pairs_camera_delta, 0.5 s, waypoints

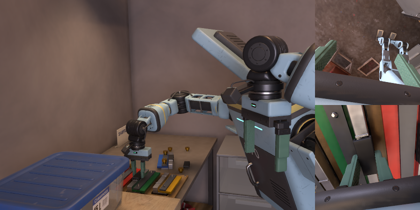R -82 303 1394, 3 98 17, -94 -3 33, 28. L 220 104 661, 4 98 17, -21 -16 96, 110. Base. Camera 589, -3 -98 -17

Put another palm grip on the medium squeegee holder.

R: position x=+0 y=+12 z=+2 grip=-28 | L: position x=+0 y=+0 z=+0
